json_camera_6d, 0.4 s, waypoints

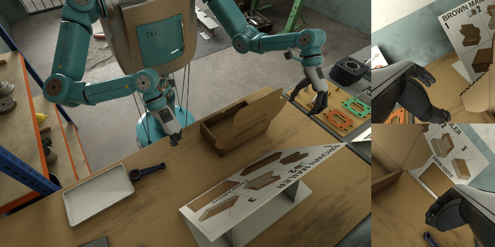R -43 53 724, 2 61 79, 54 66 -52, 0, tips 15 43 123, 21 53 125, 4 52 124. L 420 -66 751, -20 75 63, -52 -63 58, 68, tips 15 -5 124, 21 -88 126, 4 -89 125. Base. Camera 722, -3 -61 -80
{"right": {"position": [-0.043, 0.053, 0.724], "rotation": [0.842, -0.439, 0.314, 0.540, 0.661, -0.522], "gripper": 0.000, "thumb": [0.015, 0.043, 0.123], "index": [0.021, 0.053, 0.125], "middle": [0.004, 0.052, 0.124]}, "left": {"position": [0.420, -0.066, 0.751], "rotation": [-0.831, 0.210, -0.515, -0.518, -0.631, 0.578], "gripper": 0.068, "thumb": [0.015, -0.005, 0.124], "index": [0.021, -0.088, 0.126], "middle": [0.004, -0.089, 0.125]}, "base": [0.000, 0.000, 0.000]}

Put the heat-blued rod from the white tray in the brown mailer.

{"right": {"position": [-0.145, 0.146, 0.727], "rotation": [0.937, -0.294, 0.189, 0.349, 0.740, -0.575], "gripper": 0.039, "thumb": [0.015, 0.019, 0.124], "index": [0.021, 0.074, 0.125], "middle": [0.004, 0.073, 0.126]}, "left": {"position": [0.420, -0.066, 0.751], "rotation": [-0.831, 0.211, -0.515, -0.518, -0.631, 0.577], "gripper": 0.067, "thumb": [0.015, -0.005, 0.125], "index": [0.021, -0.088, 0.126], "middle": [0.004, -0.088, 0.125]}, "base": [0.000, 0.000, 0.000]}
